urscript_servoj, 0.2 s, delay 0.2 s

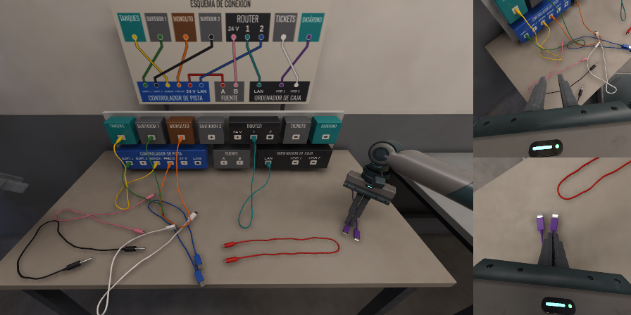R joints 67 58 -71 92 93 -94 -107, 557 -391 15, -20 17 -97, 64 77 0, 3. L joints 124 97 -105 108 105 -77 -22, 500 550 245, 47 -33 -82, -57 -82 0, 30. Torso joints 649. Base. Head 0 36. Camera 139 0 590, 81 0 -59, 0 -100 0
servoj([1.1706, 1.0173, -1.2462, 1.6140, 1.6163, -1.6365, -1.8761]) # right
rq_move(250) # right
servoj([2.1642, 1.6870, -1.8325, 1.8838, 1.8370, -1.3367, -0.3789]) # left
rq_move(196) # left
set_torso([0.649])
set_base([0.000, 0.000, 0.0000])
set_head([-0.0019, 0.6284])

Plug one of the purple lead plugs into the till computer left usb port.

servoj([1.2043, 1.0067, -1.2337, 1.5984, 1.6290, -1.6766, -1.8739]) # right
rq_move(255) # right
set_base([0.000, 0.000, 0.0001])
